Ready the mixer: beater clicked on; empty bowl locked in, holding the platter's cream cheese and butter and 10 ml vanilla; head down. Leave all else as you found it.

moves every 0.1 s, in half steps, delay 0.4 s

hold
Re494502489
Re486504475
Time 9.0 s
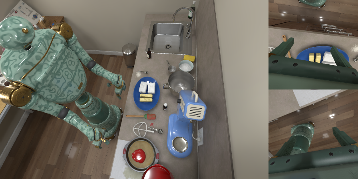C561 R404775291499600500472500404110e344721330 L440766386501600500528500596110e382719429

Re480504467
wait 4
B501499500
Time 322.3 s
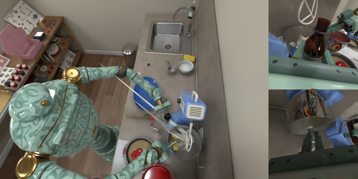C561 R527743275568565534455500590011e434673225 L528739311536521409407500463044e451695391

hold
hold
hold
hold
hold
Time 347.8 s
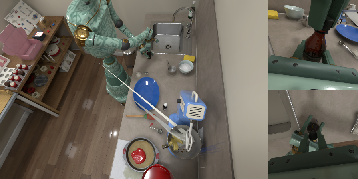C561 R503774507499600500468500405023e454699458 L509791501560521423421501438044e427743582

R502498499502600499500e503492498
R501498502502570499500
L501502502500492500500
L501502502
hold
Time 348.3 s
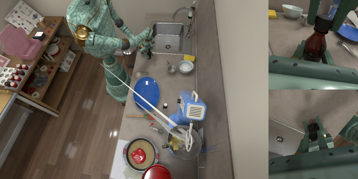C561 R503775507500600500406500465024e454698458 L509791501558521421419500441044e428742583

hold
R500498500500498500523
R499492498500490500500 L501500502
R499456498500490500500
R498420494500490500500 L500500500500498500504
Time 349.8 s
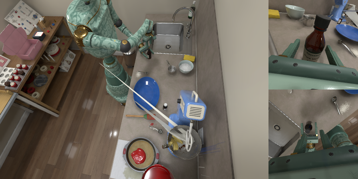C561 R502741492500600500444500417038e457682436 L505789507561521423422500438077e422743589

R499460466498454501500 L499398538
R499486488 L503392540
R500498500 L503392540
L503390540
L504390538
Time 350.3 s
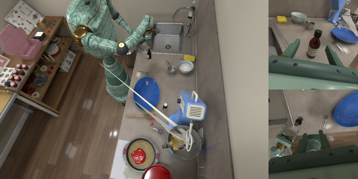C561 R502725479501600500502500400033e455676425 L499770521560521423421500438077e418734612

L503398533
L501436522
L500476507
L500496500
hold
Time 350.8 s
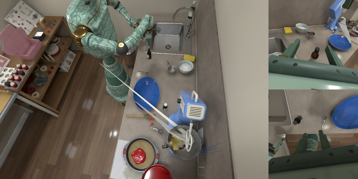C561 R502724479500600499503499400033e455676425 L499742531560521423421500438077e425715631

hold
L500500500 B500498500
B499493500
B497486501
B495479501
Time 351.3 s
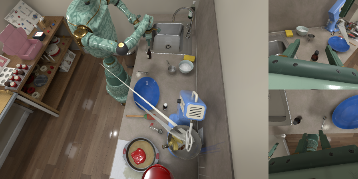C561 R502724479500600499503499400033e455676425 L499739532560521423421500438077e425713632

B493472501
B492466501
B491460501
B490456502
B489452502
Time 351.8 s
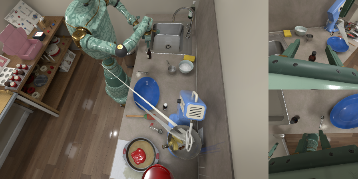C561 R498724471500600499503499400033e451676417 L496739525560521423421500438077e421713625

B489450502
B488448501
B488449502
B488449502
B489451502
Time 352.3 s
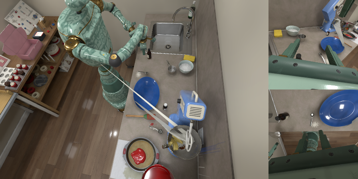C561 R488724450500600499504499400033e441676396 L485739503561521423422500438077e410713603

B490455501
B491459501
B492464501
B493470501
B494477501
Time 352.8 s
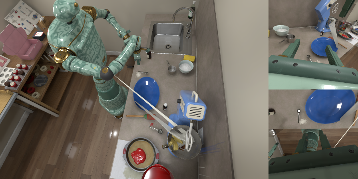C561 R477724426500600499504499400033e430676372 L473739479561521424422500437077e398713579

B496484501
B498491501
B502495500
B507491500
B512484500
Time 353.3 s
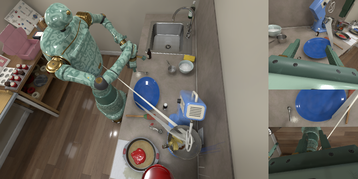C561 R470724412500600499505499400033e424676358 L467739466562521424422500437077e391713565

B513482500
B510486500
hold
hold
B500500500
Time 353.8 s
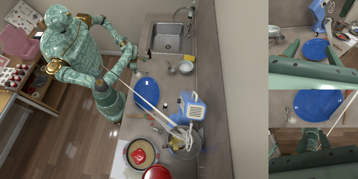C561 R473724406500600499505499400033e427676352 L470739460562521424422500437077e394713559

B502498500
B503497500
B503496500
B503495500
B504494500
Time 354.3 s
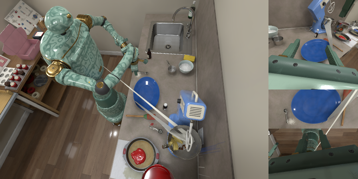C561 R474724405500600499505499400033e428676350 L470739459562520424422500437077e394713556

B505494500
B505493500
B505493500
B506492500
B506492500
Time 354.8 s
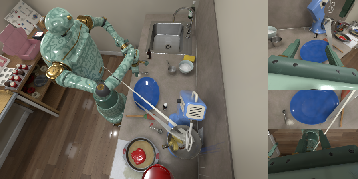C561 R475724401500600499505499400033e429676346 L472739455562521424422500437077e396713553

B506491500
B506491500
B507491500
B507491500
B507491500
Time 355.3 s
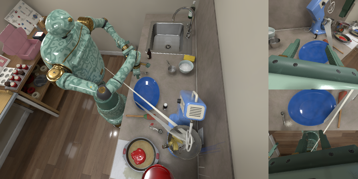C561 R478724396500600499505499400033e431676342 L474739450562521424422500437077e398713549

B506492500
B506492500
B506492500
B506492500
B505492500
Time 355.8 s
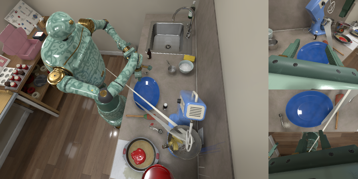C561 R480724391500600499505499400033e434676336 L477739445562521424422500437077e401713543

B505493500
B505494500
B504494500
B503495500
B503496500
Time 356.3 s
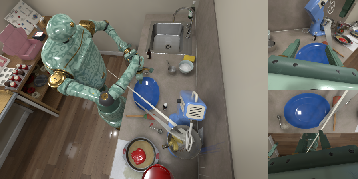C561 R482724386500600499505499400033e436676332 L479739440562521424422500437077e403713539

B503497500
B502497500
hold
hold
B501500500
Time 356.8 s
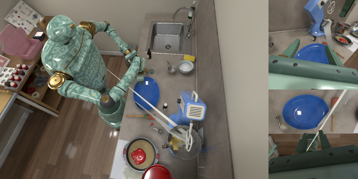C561 R484724384500600499505499400033e437676329 L480739437562521424422500437077e404713536

hold
B501499500
hold
B501498500
hold
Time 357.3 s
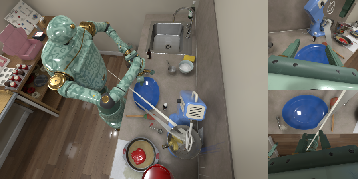C561 R484724383500600499505499400033e438676328 L480739437562521424422500437077e404713535

B501498500
B501498500
B502498500
B502498500
B502497500
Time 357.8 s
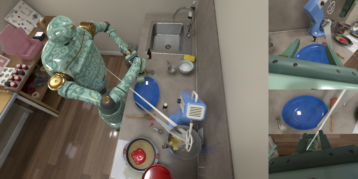C561 R484724382500600499505499400033e438676328 L480739436562521424422500437077e404713535

B502496500
B503496500
B503497500
B503497500
B503496500
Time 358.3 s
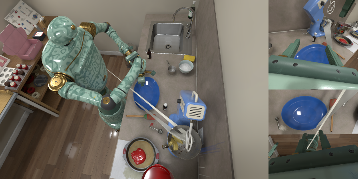C561 R485724381500600499505499400033e439676326 L481739434562521424422500437077e405713533

B503496500
B503496500
B503496500
B503495500
B503495500
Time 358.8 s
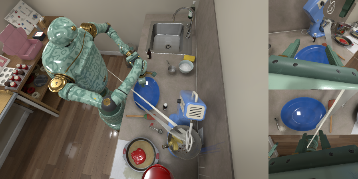C561 R486724378500600499505499400033e440676324 L482739432562521424422500437077e406713531

B503495500
B503496500
B503496500
B504496500
B504495500
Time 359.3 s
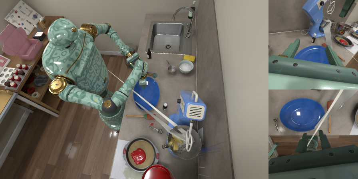C561 R487724376500600499505499400033e441676321 L483739429562521424422500437077e407713528

B503495500
B503496500
B503496500
B503496500
B503496500
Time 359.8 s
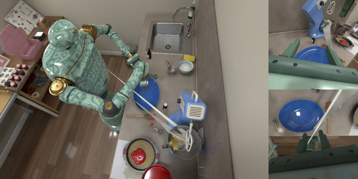C561 R489725373500600499505499400033e442676318 L485739427562521424422500437077e409713525

B503496500
B503496500
B502496500
B502497500
B502497500
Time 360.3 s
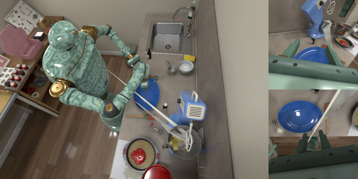C561 R490724371500600499505499400033e443676316 L486739424562521424422500437077e410713523

B502497500
B502497500
B502498500
B502498500
hold
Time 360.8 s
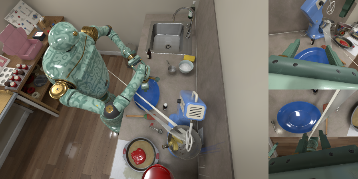C561 R490724369500600499505499400033e444676314 L487739422562521424422500437077e411713521

B501498500
hold
hold
B501500500
hold
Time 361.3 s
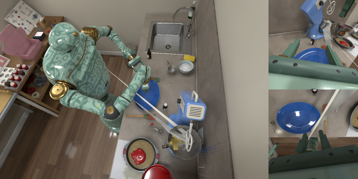C561 R491724368500600499505499400033e445676313 L487739421562521424422500437077e411713520

B502497500
B507490500
B512484500
B512483500
B507489500
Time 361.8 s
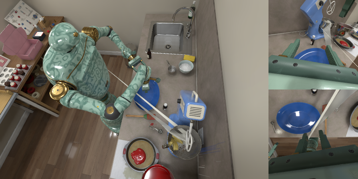C561 R491724367500600499505499400033e445676312 L488739421562521424422500437077e412713519

hold
hold
hold
hold
hold
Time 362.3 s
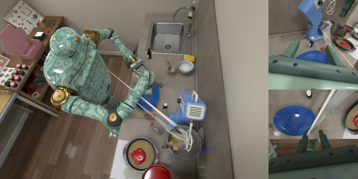C561 R495725358500600500505500400033e448676305 L491739412562521424422500437077e415713512

hold
hold
hold
hold
hold
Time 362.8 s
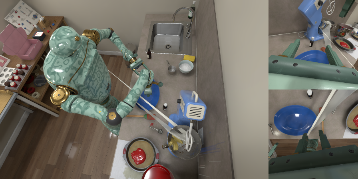C561 R494725359500600499505499400033e448676305 L491739413562521424422500437077e414713512

hold
hold
hold
hold
hold
